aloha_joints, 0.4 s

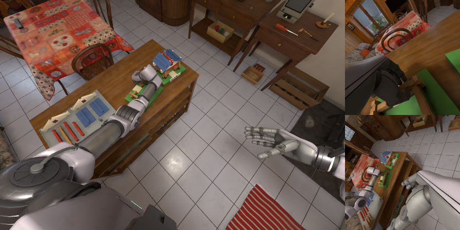R joints -35 128 120 12 36 167, 399 -174 428, -50 80 -33, 77 24 -59, 96, tips 15 -12 123, 26 105 124, 5 106 125, -16 106 122, -40 102 103. L joints 38 11 37 -33 -72 92, 581 507 74, 1 6 -100, -2 -100 -6, 23, tips 15 -28 124, 22 -66 125, 5 -66 125, -12 -42 61, -27 -39 55. Torso joints 770. Base. Head 30 69. Camera 209 28 837, 32 18 -93, 50 -87 0
[0.669, 0.200, 0.641, -0.570, -1.258, 1.603, 0.24, 0.015, -0.028, 0.124, 0.022, -0.066, 0.125, 0.005, -0.066, 0.125, -0.012, -0.042, 0.061, -0.027, -0.039, 0.055, -0.613, 2.236, 2.097, 0.201, 0.625, 2.917, 1.00, 0.015, -0.012, 0.123, 0.026, 0.105, 0.124, 0.005, 0.106, 0.125, -0.016, 0.106, 0.122, -0.040, 0.102, 0.103, 0.770, 0.000, 0.000, 0.000, 0.521, 1.199]

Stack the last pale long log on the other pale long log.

[0.569, 0.247, 0.922, -0.498, -1.434, 1.526, 0.18, 0.016, -0.033, 0.123, 0.022, -0.064, 0.125, 0.005, -0.065, 0.125, -0.012, -0.040, 0.065, -0.027, -0.038, 0.058, -0.613, 2.236, 2.098, 0.202, 0.624, 2.916, 1.00, 0.015, -0.012, 0.123, 0.026, 0.105, 0.124, 0.005, 0.106, 0.125, -0.016, 0.106, 0.122, -0.040, 0.102, 0.103, 0.770, 0.000, 0.000, 0.000, 0.521, 1.199]
